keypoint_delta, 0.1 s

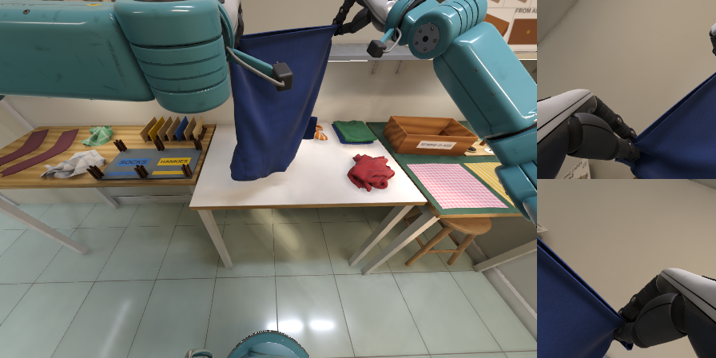R 164 54 557, -37 55 75, -24 -84 49, 0, tips 13 42 125, 22 49 125, 2 51 126. L -59 53 391, -2 54 84, 1 84 -54, 0, tips 13 -45 125, 23 -51 126, 1 -50 126. Base. Head -1 46. Camera 1339, 0 72 70, 100 0 0

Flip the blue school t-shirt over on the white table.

R500500500502504498499496502t506533484i497479489m503489493 L500500500t506466483i495524488m503513493 B500500500
